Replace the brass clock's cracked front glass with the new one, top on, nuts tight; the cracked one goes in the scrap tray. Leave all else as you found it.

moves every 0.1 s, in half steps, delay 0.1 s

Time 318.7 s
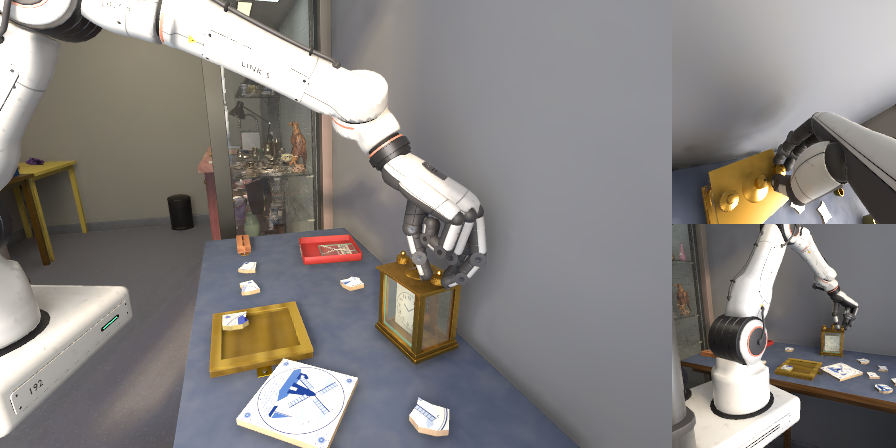C517 R541559379500600500589500455014t521549676i534584678m509585678r485561580l469559573e411462375

Rt501507498
Rt501505499i499498499m500497499
R499496498500498500500t500501500i500499501m501499500
R497496499500494500500t500499500i500500501m501501500
R497496497500484500500t500499500i500501500m500502500
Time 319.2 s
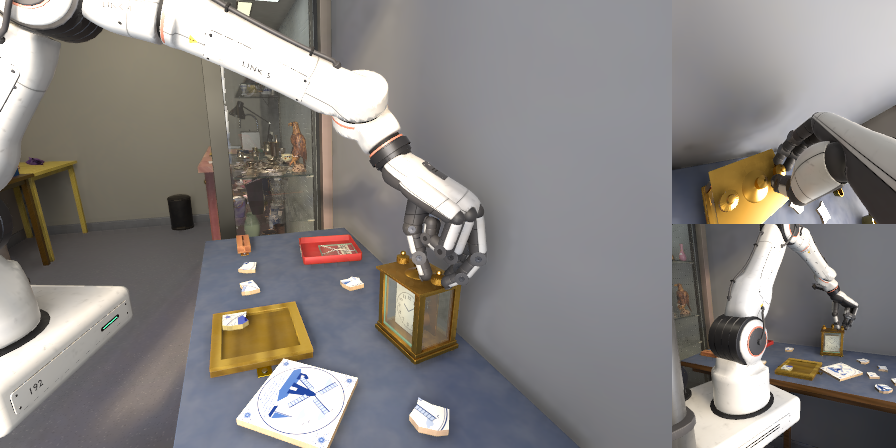C517 R541559379500600500590500457016t521548677i534585679m509585679r485561580l469559573e411462375

R497496497500472500500t500498500i500502500m500502500
R497498499503460501500t500498500i500503500m500503500
R497498499503454501500t500496500i500505500m500504500r500499502l500499502
R499496496502454499500r500500505l500499504
R497496497501456497500i500502500r500498505l500498505
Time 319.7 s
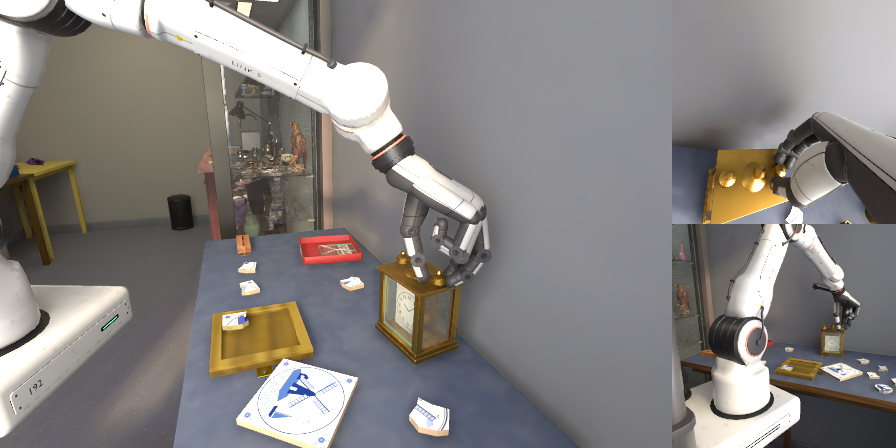C517 R540559379499600499599501487024t521544677i534589679m509590678r486560581l469559574e410461372

R497496499502458499500r500498509l501498508
R497498499504458499500m500499500
R499498498504454499500r500499506l501499505
R499498496502454499500r500500503
R499496498503452501500l501500502
